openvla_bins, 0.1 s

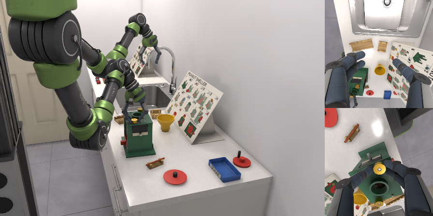R -123 50 1222, -6 92 39, -100 -7 2, 25, tips 0 -21 145, 12 19 146, -12 23 147. L -73 -270 1584, -3 92 40, 96 -9 27, 62, tips 0 40 146, 12 -39 147, -12 -39 147. Base. Camera 709, 3 -92 -39

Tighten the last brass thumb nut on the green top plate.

128 128 128 129 99 116 67 128 128 128 128 129 128 128 128 128 128 128 128 128 128 128 126 128 128 128 128 128 128 128 128 128 128 128 128
